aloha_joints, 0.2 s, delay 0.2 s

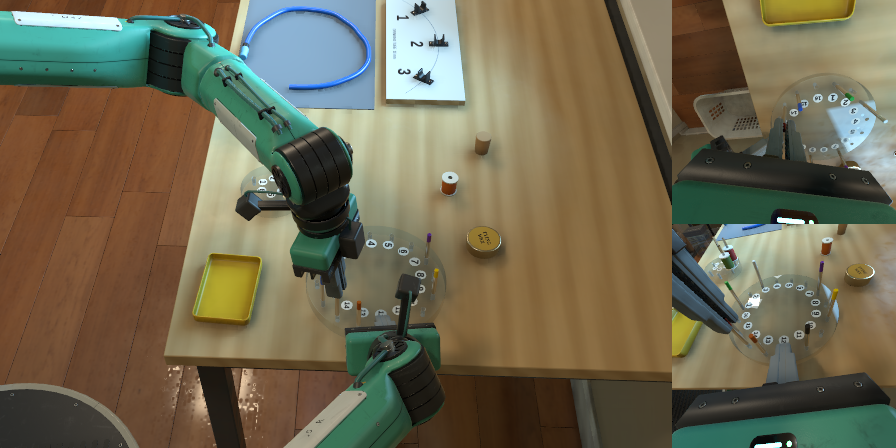R joints 75 27 -93 72 -51 45 -68, 690 -3 35, 2 79 -61, 100 -2 0, 0. L joints 70 19 -70 90 66 -96 39, 630 32 85, 12 -6 -99, 43 90 0, 5. Torso joints 547. Camera 575 -606 918, 6 67 -74, 100 -9 0
[1.219, 0.340, -1.224, 1.572, 1.145, -1.678, 0.680, 0.04, 1.312, 0.476, -1.623, 1.264, -0.886, 0.779, -1.195, 0.00, 0.547]

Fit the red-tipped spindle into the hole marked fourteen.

[1.205, 0.340, -1.230, 1.566, 1.132, -1.663, 0.675, 0.00, 1.311, 0.471, -1.631, 1.257, -0.892, 0.778, -1.192, 0.00, 0.546]
